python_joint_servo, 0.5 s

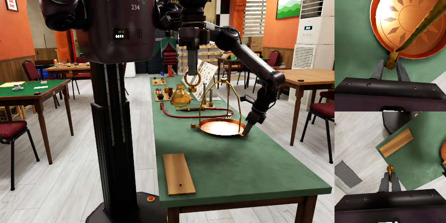R joints 125 4 -115 93 -66 34 -30, 457 31 394, 0 0 -100, -47 88 0, 6. L joints 59 54 -100 49 -73 13 -78, 358 490 42, -36 -10 -93, -28 96 0, 32. Torso joints 813. Base. Camera 955 -445 492, -76 57 -31, 61 79 -3
right.servo_j([2.187, 0.070, -2.003, 1.615, -1.159, 0.596, -0.526])
right.gripper.move(0.006)
left.servo_j([1.036, 0.940, -1.753, 0.861, -1.266, 0.229, -1.361])
left.gripper.move(0.032)
torso.move(0.813)
base.move(0.000, 0.000, 0.000)

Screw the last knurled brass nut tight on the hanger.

right.servo_j([2.186, 0.071, -2.005, 1.613, -1.159, 0.597, -0.529])
right.gripper.move(0.000)
left.servo_j([0.785, 1.111, -1.401, 0.916, -1.152, 0.372, -0.632])
left.gripper.move(0.000)
